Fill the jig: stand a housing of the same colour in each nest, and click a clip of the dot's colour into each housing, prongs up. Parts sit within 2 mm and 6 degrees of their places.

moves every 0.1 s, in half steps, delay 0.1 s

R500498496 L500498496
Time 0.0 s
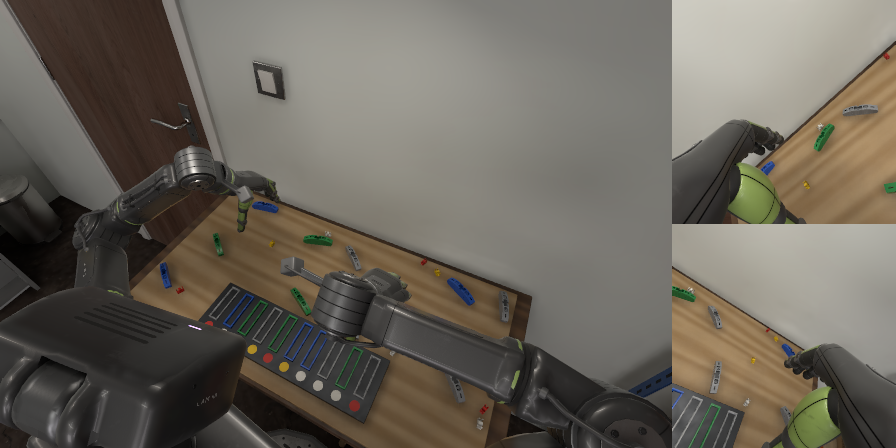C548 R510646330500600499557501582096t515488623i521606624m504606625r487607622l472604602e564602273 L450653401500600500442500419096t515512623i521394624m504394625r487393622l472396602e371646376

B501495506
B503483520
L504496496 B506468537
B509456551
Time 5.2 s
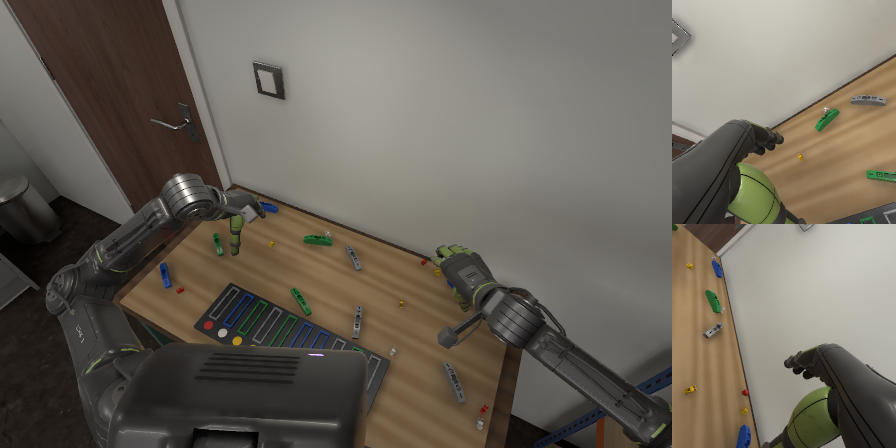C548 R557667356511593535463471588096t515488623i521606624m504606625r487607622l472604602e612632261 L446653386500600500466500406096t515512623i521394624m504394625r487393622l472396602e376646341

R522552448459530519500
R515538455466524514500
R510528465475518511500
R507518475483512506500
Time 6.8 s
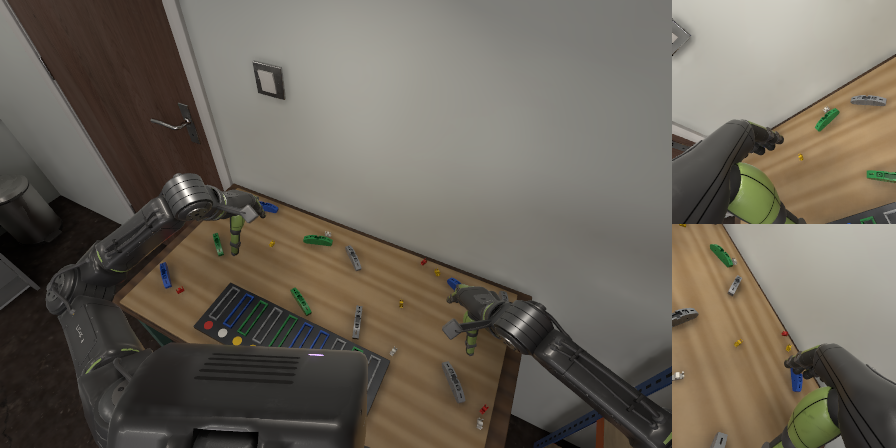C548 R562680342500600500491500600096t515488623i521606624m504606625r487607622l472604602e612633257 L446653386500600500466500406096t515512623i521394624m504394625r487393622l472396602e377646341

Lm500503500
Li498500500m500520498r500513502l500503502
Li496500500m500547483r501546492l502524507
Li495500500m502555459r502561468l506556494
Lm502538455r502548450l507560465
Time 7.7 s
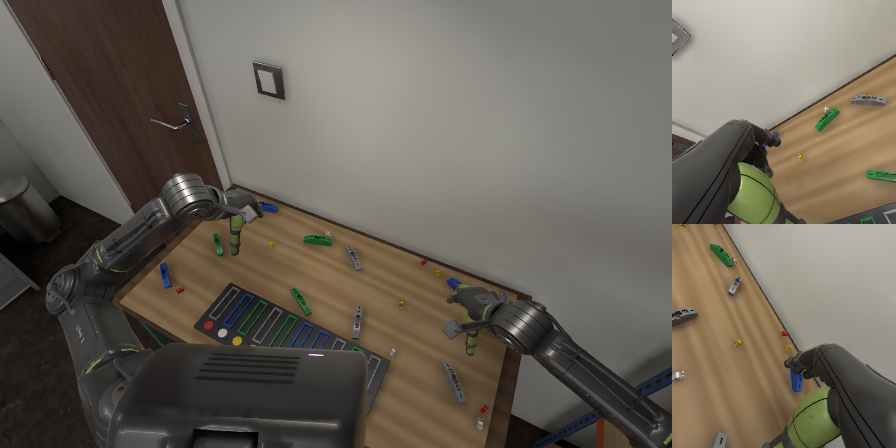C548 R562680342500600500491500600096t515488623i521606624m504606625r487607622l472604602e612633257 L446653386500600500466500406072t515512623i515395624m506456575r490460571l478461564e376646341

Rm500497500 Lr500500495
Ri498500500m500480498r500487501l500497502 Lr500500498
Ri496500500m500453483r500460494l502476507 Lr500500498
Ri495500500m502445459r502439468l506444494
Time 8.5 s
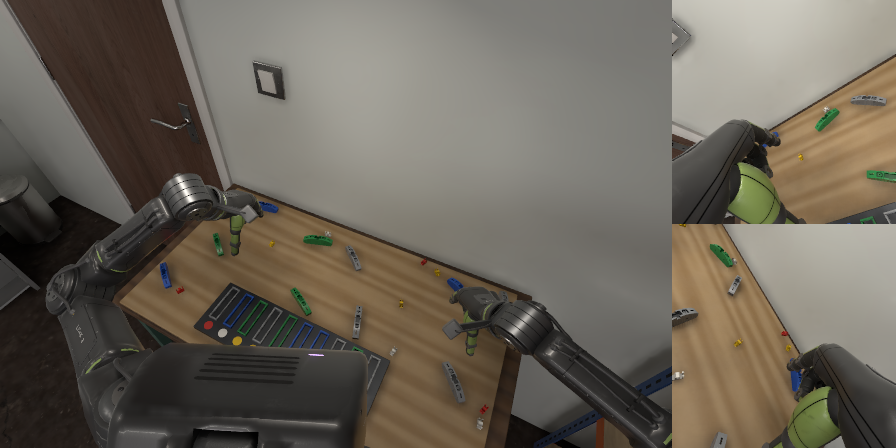C548 R562680342500600500491500600071t515488623i516605624m506544576r490540573l478538568e612633257 L446653386500600500466500406072t515512623i515394624m506456575r490460566l479461559e377646341

Rt500502501i500498501r500500494l501501494 Lt500498501i500502501
R502500502500506500500t500512501i500489501 L506504505t500488501i500511501
R505504511502514500500i500488501 L511512511500498500500t500488501i500512501
R510510521502522500500t500513501i500487500 L520522522502496500500t500487501i500513500
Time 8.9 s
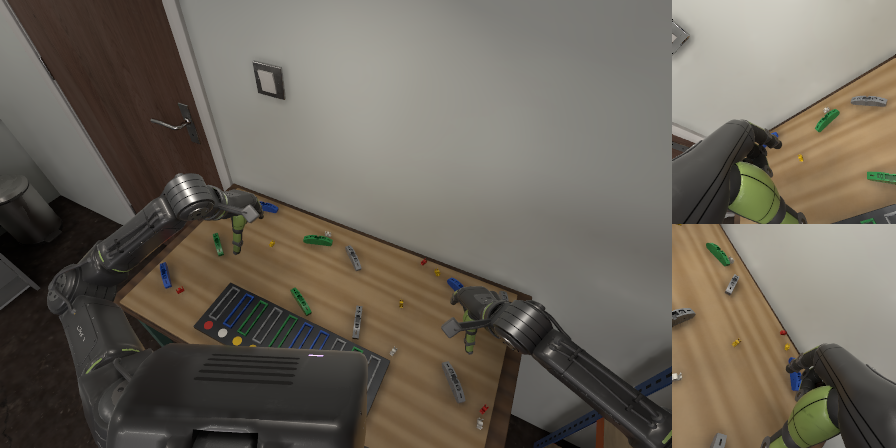C548 R562680342500600500494500600062t515493624i515597626m506544575r490540567l479539559e612633257 L447654387500600500466500406062t515507624i515403626m506456575r490460566l479461559e377646341

R515512530500526500500i500488500 L529532531502496500500i500512500
R516514534500528498500t500506499i500487500 L532536536502496500500t500495498i500513500
R514514536502528498500t500509499i500487500 L532536538502494498500t500491499i500513500
R514512534502528500500t500510500i500488500 L530536538t500489500i500512500
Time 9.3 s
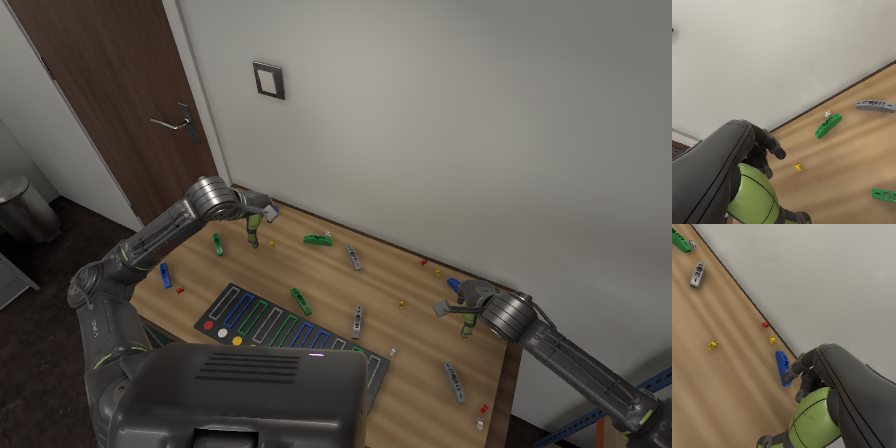C548 R565683349501600501514499599042t515505625i515581625m506544575r490540566l479539559e611635264 L453661395500600501469501405042t515495624i515419625m506456574r490460566l479461559e382650345

R516512534502528500500t500510500i500489500 L530534536502496500500t500488500i500512500
R516512534502528498500t500510500i500495500 L532534536502496500500t500490500i500504500
R514514534502528498500t500509500i500496500 L532536536502496498500t500491500i500504500
R514514536502528498500i500499500 L532536536502494498500t500501500
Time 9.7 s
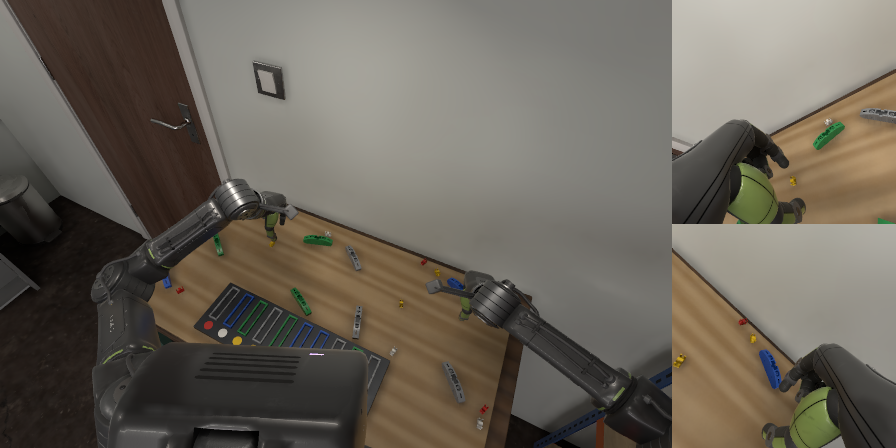C548 R569686358501600502535498594024t515518625i516570625m506544574r490540566l479539559e609637272 L461670403500600502472502404023t515481624i516430625m506456574r490460566l479461559e389654349

R516514536500526498500t501512497i502484496m500500498r500501498l500500499 L532536536t501488498i502517496m500500498r500499499l500500499
R516514534500526500500t500504500i500499500m500499500r500501500l500500501 L532536538504496500500t500496500i499501500m500501500r500499500l500500501
R516514534502528500500t501516496i501485496m500500499r500500499l500500499 L532536538504496500500m500500501l500500501
R516512534502528498500t499497501i498507502l501500500e479506540 L532534536502496498500t499501501m500500501
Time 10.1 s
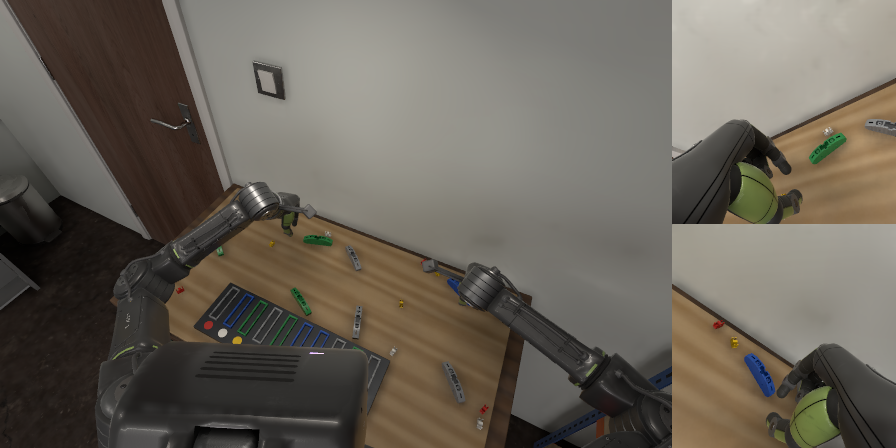C548 R572690366502600502553498584010t516527624i516563624m506543574r490540566l479539559e606639280 L468678412500600503476503403012t516474624i516437624m506457574r490460566l479461559e397659352

R514512534502528498500t499496501m500500501r500500501l500500501e477504542 L530534536502494498500
R514512534502528498500m500500501r500500501l500500501e475508541 L530534536i500499500
R514514534502528498500e473510541 L532534538502496500500
R514512534502528500500e474510537 L530532536502496500500
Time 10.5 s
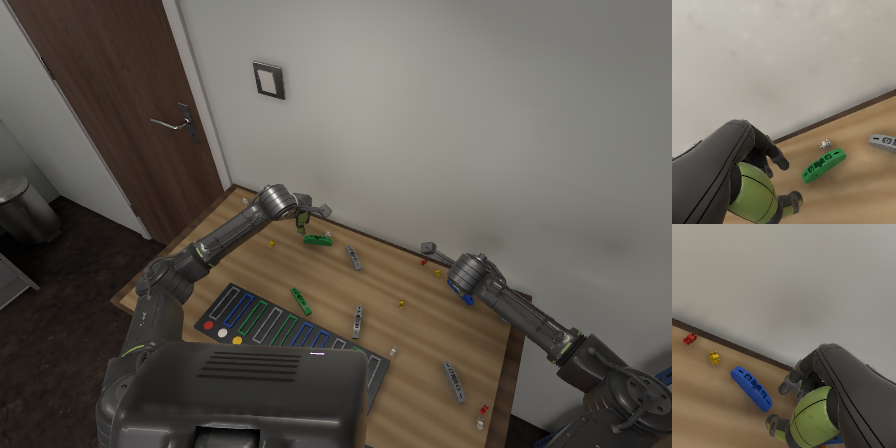C548 R576693374503600502570496571014t515526624i515567626m506544574r490540566l479539560e601641289 L475687421501600503479503402015t515475625i515432625m506456575r490459566l479461560e406662354

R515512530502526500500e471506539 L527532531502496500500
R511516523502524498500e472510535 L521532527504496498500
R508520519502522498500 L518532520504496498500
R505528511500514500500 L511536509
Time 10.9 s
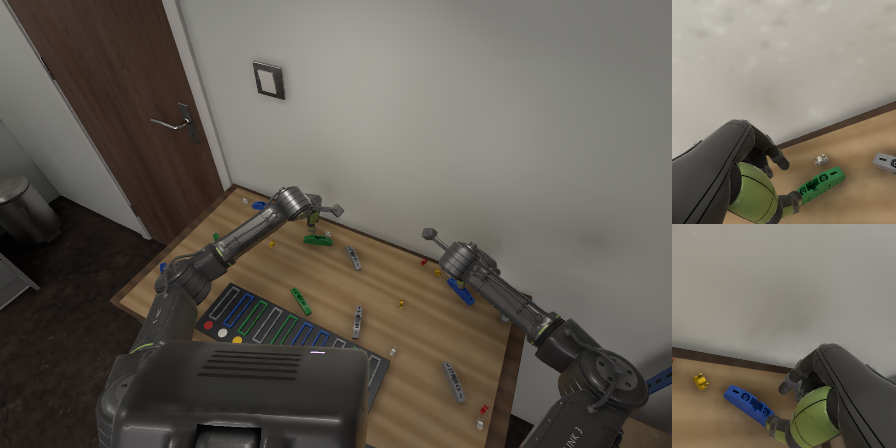C548 R579697381504600503583495556015t515526624i515567626m506544574r490540566l479539560e595642297 L481694428501600505482505402015t515475625i515432625m506456575r490459566l479461560e414664356

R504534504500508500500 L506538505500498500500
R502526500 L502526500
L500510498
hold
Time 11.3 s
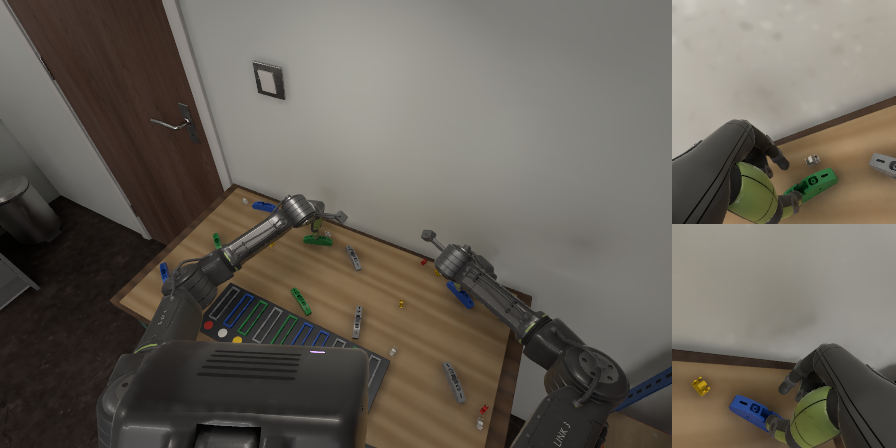C548 R580703382504600503586495551015t515526624i515567626m506544574r490540566l479539560e592646299 L482701429501600505483505402015t515475625i515432625m506456575r490459566l479461560e417666355

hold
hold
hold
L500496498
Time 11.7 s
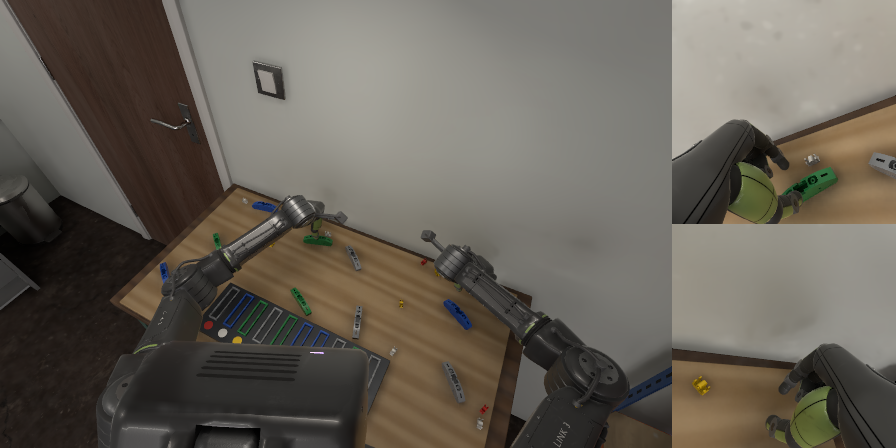C548 R580703382504600503586495551015t515526624i515567626m506544574r490540566l479539560e592646299 L482701429501600505483505402015t515475625i515432625m506456575r490459566l479461560e417667355

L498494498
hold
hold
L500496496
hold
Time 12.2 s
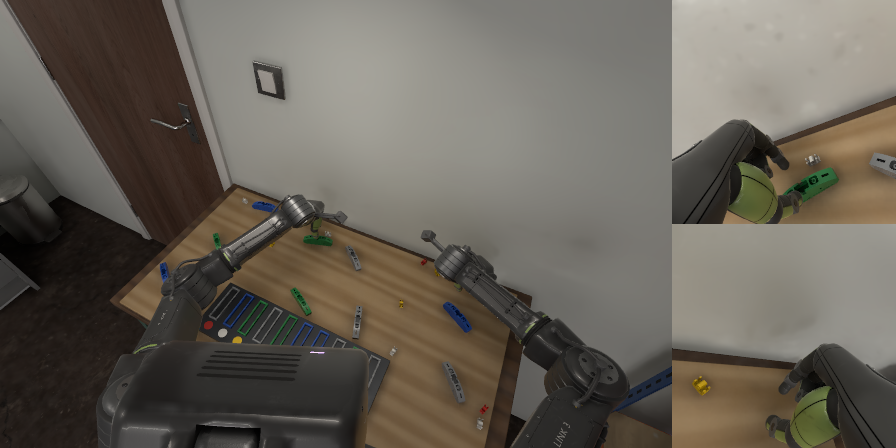C548 R580703382504600503586495551015t515526624i515567626m506544574r490540566l479539560e592646299 L482701429501600505483505402015t515475625i515432625m506456575r490459566l479461560e417667355

R498494496
R497480494
R492468481
R481468452
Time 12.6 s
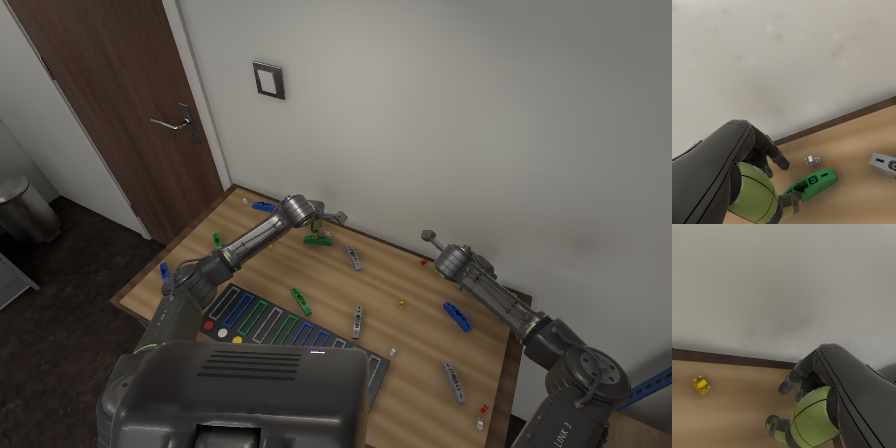C548 R579702382504600503586495551015t515526624i515567626m506544574r490540566l479539560e593646299 L482701429501600505483505402015t515475625i515432625m506456575r490459566l479461560e417667355

R474478431e526490471
R474498429e524496471
R479518441500502500500
R486536462 L500498500
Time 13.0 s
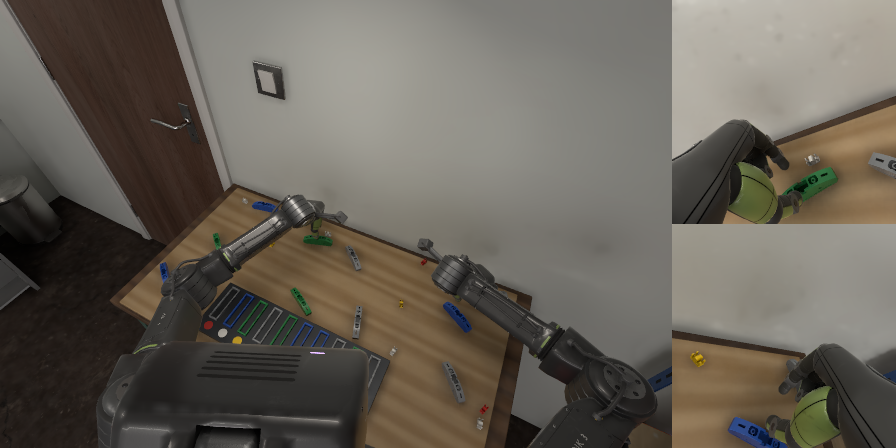C548 R575698369505600503586494551015t515526624i515567626m506544574r490540566l479539560e598644293 L482701429501600505483505402015t515475625i515432625m506456575r490459566l479461560e417667355

R492538481
R495522491
hold
R498498498
